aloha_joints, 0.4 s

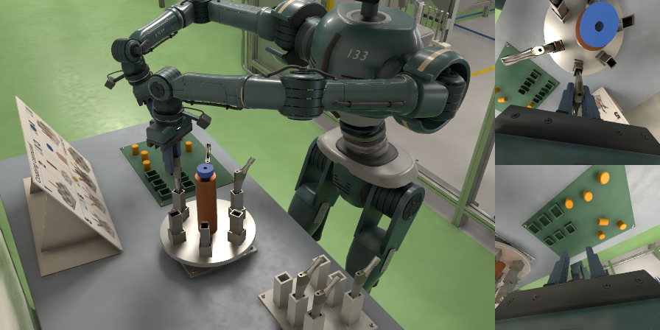R joints 98 74 -105 95 -76 93 -133, 387 -404 183, -26 14 -96, -45 -89 -1, 32. L joints 99 -17 -106 49 -72 82 -3, 491 -136 208, 1 0 -100, 92 40 1, 16. Torso joints 457. Base. Camera 945 751 895, -50 -65 -57, -80 60 1
[1.726, -0.292, -1.844, 0.860, -1.260, 1.429, -0.047, 0.14, 1.711, 1.283, -1.838, 1.658, -1.319, 1.632, -2.318, 0.29, 0.457, 0.000, 0.000, 0.000]

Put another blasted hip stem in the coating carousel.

[1.652, -0.304, -1.885, 0.845, -1.297, 1.369, -0.046, 0.00, 1.711, 1.284, -1.838, 1.659, -1.319, 1.632, -2.318, 0.29, 0.457, 0.000, 0.000, 0.000]
